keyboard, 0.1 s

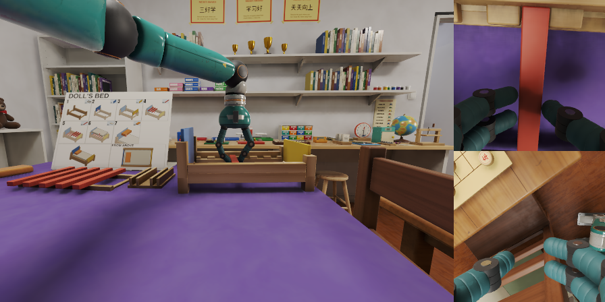R 401 -21 -24, 5 100 7, -56 9 -82, 25, tips 0 -22 145, 12 21 146, -12 21 147. L 22 101 544, -1 100 -1, 100 1 4, 21, tips 0 19 145, 12 -18 146, -12 -18 146. Base. Head 34 9. Camera 949, 0 15 99, 100 0 0

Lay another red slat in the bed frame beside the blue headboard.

R> x1 L> r13 thumb 0 1 0
